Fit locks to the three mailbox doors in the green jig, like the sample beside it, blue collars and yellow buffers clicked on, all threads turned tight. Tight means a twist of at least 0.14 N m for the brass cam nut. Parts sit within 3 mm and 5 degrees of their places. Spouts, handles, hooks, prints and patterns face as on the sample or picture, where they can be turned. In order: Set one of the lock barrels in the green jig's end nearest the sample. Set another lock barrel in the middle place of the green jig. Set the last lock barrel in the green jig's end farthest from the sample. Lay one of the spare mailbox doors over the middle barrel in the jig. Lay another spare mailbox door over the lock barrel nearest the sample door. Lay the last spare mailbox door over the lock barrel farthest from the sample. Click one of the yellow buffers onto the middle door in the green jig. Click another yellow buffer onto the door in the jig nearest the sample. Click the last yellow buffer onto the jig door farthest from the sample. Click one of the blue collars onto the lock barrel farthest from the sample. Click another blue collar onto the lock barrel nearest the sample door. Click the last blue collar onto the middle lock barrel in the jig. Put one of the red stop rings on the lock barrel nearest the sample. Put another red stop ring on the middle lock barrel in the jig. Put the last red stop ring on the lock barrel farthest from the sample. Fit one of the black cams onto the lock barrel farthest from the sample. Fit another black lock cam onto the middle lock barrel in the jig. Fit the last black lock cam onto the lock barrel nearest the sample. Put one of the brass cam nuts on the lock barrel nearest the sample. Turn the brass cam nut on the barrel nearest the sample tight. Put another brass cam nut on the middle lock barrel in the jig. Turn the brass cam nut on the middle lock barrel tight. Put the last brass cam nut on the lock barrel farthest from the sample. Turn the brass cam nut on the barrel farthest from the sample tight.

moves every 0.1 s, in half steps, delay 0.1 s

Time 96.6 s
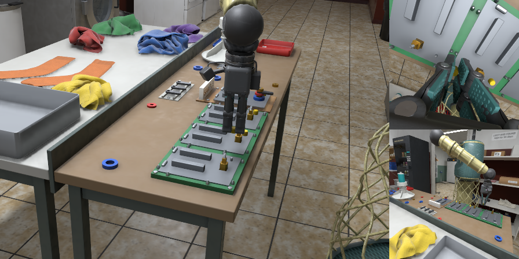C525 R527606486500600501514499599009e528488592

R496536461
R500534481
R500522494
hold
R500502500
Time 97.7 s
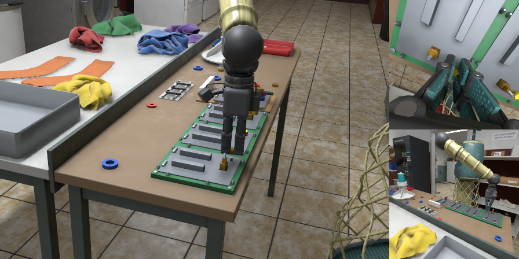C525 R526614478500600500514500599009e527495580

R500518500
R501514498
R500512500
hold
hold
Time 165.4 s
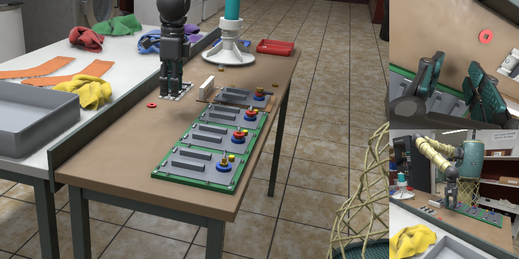C525 R485606551500600499513501599043e540490640

R448514548501494503500e504512508
R465522535501496503500
R484518518
R492510506
hold
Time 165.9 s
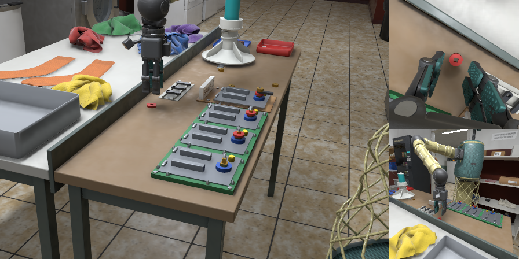C525 R473610563500600500508500600043e541494642

hold
hold
R501500498
R501504498
R500516500
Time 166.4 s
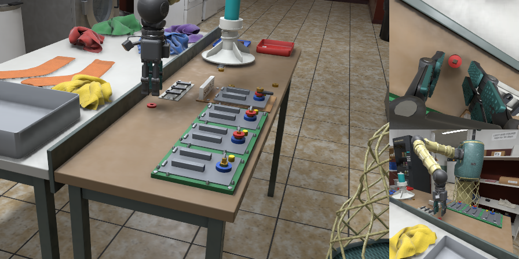C525 R473611563500600500509500600043e541494642

R499530502
R499542502
R500544500500498500500
R502534501
R501520503500500500500
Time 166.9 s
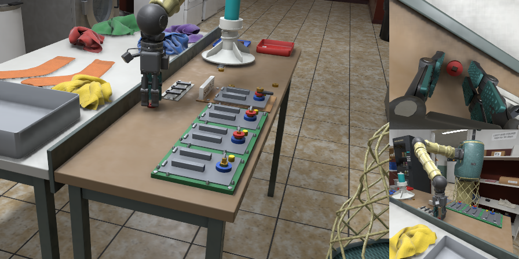C525 R473621564500600500508500600043e539498639

Re501512503
hold
R503500499
hold
hold
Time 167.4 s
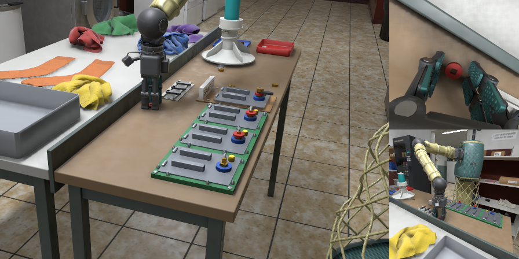C525 R473623564500600500508500600043e539500639

hold
R501498498
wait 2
R503498499500500500460
R503498499500500500460
R500498500500500500460
R500500500500500500471
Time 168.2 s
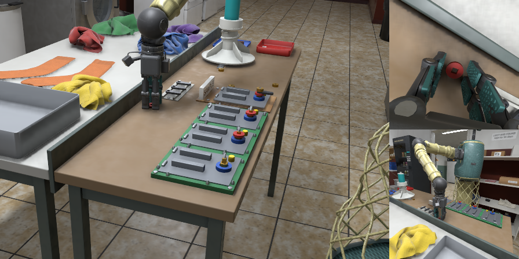C525 R473622564500600500508500600029e539500639

R501500498
R501490498
R501476498
R504452495500502500500
R506432487e506468513
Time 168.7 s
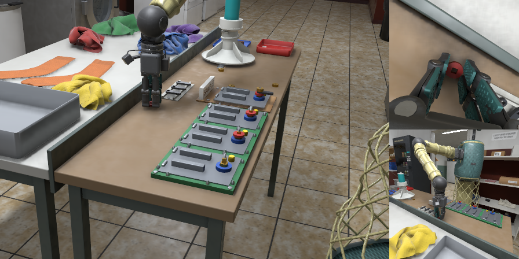C525 R473620563500600500508500600026e539498640

R518428466500502500500e503464503
R530436440500504500500e496468488
R541456421e487478470
R544478409501504498500e480486453
R547496408e478496446
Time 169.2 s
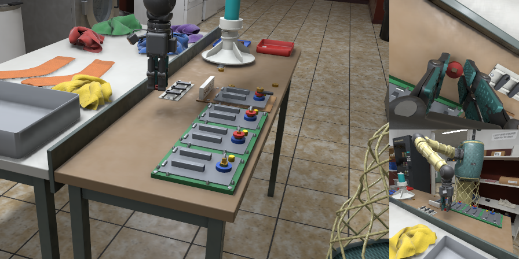C525 R479604551499600500511500599026e539490638

R547500408500504500500e478498444
R547500408500504500500e480496445
R549498409500504500500e480494439
R547498408500504500500e481500437
R548500406e482500433
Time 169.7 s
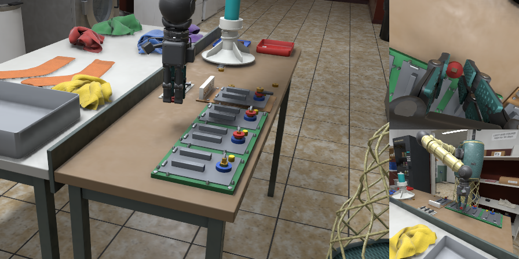C525 R492603526500600500515500599026e533488622

R548500406498504499500e483498429
R547500408e485502430
R547498408500504500500e488502429
R546500410500504500500e490502423
R546500410500504500500e491508424
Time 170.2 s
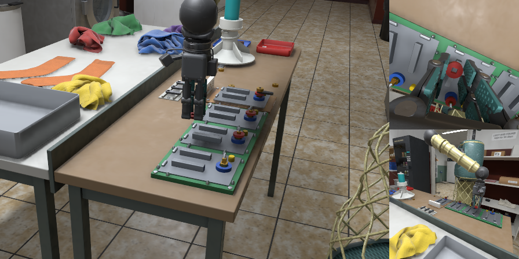C525 R505603500500600500518500598026e529488602

R546498410498504499500e494506422
R545500414498504499500e497508427
R541504419e499508426
R535508432500502500500e500512435
R528512446e502512450
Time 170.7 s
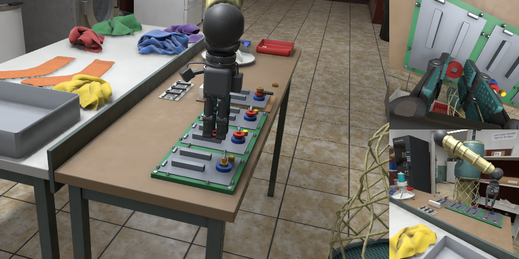C525 R517604476500600500521500598026e527490581

R517514468e502510469
R508512484e501508484
R504508493e500508494
hold
hold
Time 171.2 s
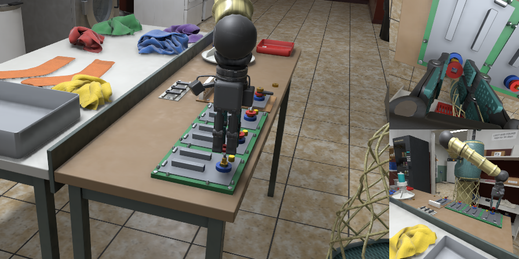C525 R521607468500600500522500598026e528493573

hold
hold
R499498502
R499498502
R499500504
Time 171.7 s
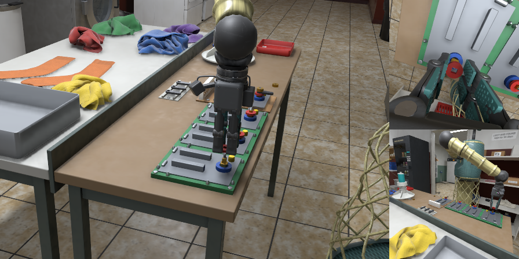C525 R521607468500600500522500598026e528493573

hold
hold
hold
R503508499499502502500
R503520499
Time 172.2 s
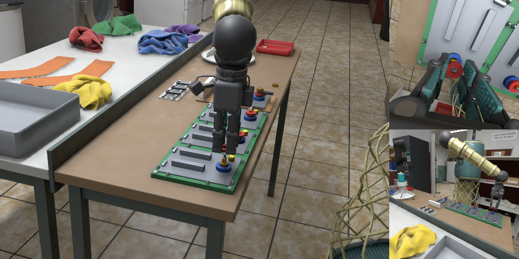C525 R521607468500600500522500598026e528493573

R503524499
R501522498
R500518500
R500516500e497516501
R500514500
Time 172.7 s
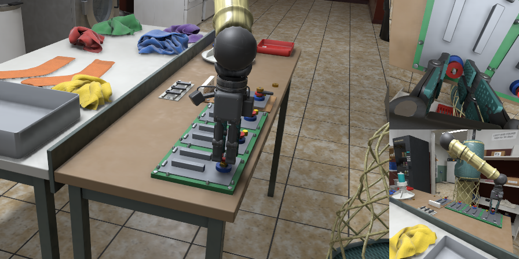C525 R521613468500600500523500597026e528495572

R500512500
R500506500
hold
hold
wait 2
R501502498
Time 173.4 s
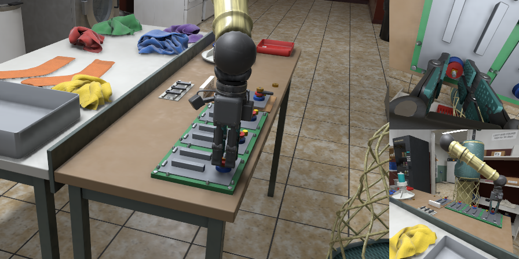C525 R521615468500600500523500597026e528497572

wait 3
R500502500500500500510
hold
hold
R501500498
R501494498
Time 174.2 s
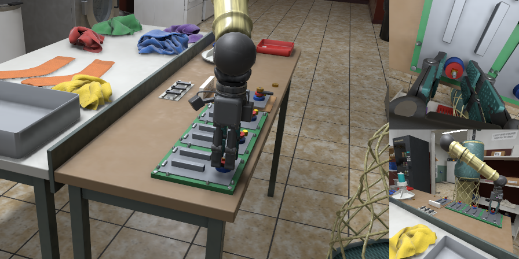C525 R521615468500600500523500597036e528498571

R502482501
R496466511
R489452532e498470539
R481456559501502498500e498470565
R473474582e499478580
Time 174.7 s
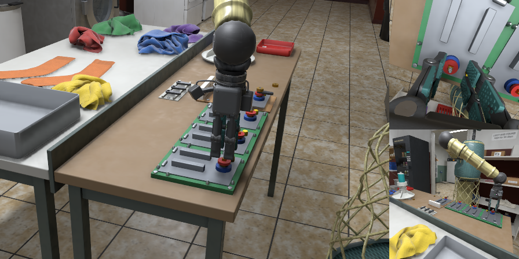C525 R520609471499600500523500597036e527493576

R469490595500502500500e501488587
R468498599500504500500e504492590
R466498598e507494587
R468500599500502500500e511494588
R467500601500504500500e514492585
